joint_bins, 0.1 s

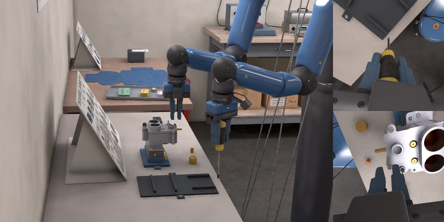R joints -16 13 93 0 -105 -54, 494 -94 161, 0 0 -100, 94 -33 0, 14. L joints 0 11 98 0 -109 -78, 499 216 178, 0 0 -100, -98 -20 0, 29. Torso joints 840. Base. Camera 1352 1521 746, -43 -85 -30, -89 45 2

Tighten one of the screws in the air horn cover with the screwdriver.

128 128 128 128 128 128 39 128 128 128 128 128 128 0 128 128 128 128
